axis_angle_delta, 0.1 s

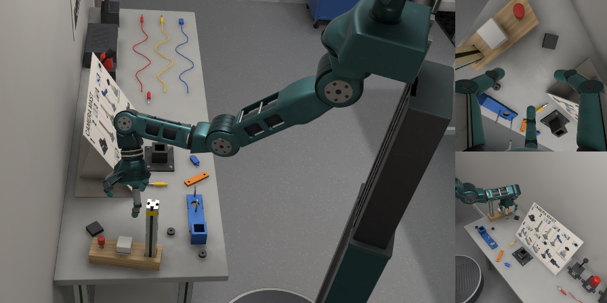R 553 107 136, 9 -1 -100, 66 -75 7, 93, tips 0 -59 153, 46 27 153, -46 26 153. Base. Camera 74 1103 1360, 15 -72 -68, -94 -31 12

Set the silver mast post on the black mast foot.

position: -2.4 3.4 3.9; rotation: 0.15 0.04 -0.99 16.7; gripper: 8.5; thumb: 0.0 0.8 0.0; index: -0.4 -0.2 0.0; middle: 0.4 -0.2 0.0
